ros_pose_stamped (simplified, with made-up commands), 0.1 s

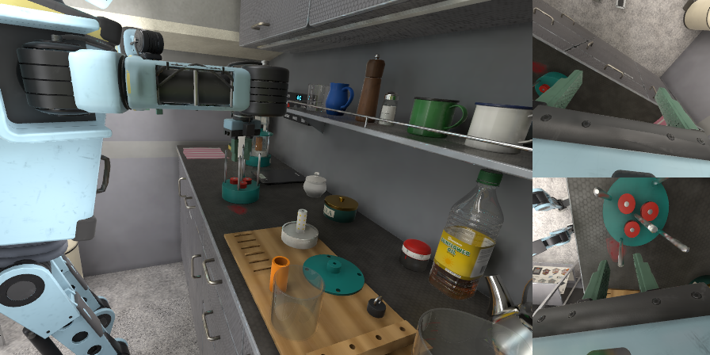R 484 -105 168, 0 1 -100, 100 -4 0, 37. L 310 179 288, 0 0 -100, 0 100 0, 110. Base. Camera -44 -810 402, 64 70 -32, 75 -66 8
right_pose: {position: {x: 0.4843, y: -0.1054, z: 0.1681}, orientation: {x: -0.720, y: -0.694, z: -0.002, w: 0.004}}
right_gripper: {position: 0.0365}
left_pose: {position: {x: 0.3095, y: 0.1793, z: 0.2879}, orientation: {x: 0.001, y: -1.000, z: 0.002, w: 0.000}}
left_gripper: {position: 0.1100}
base: {forward: 0.0000, left: 0.0000, turn_left: 0.000}

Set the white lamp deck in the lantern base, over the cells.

right_pose: {position: {x: 0.4847, y: -0.1330, z: 0.1908}, orientation: {x: -0.668, y: -0.744, z: -0.001, w: 0.003}}
right_gripper: {position: 0.0459}
left_pose: {position: {x: 0.3095, y: 0.1794, z: 0.2878}, orientation: {x: 0.001, y: -1.000, z: 0.001, w: 0.000}}
base: {forward: 0.0001, left: 0.0000, turn_left: 0.000}
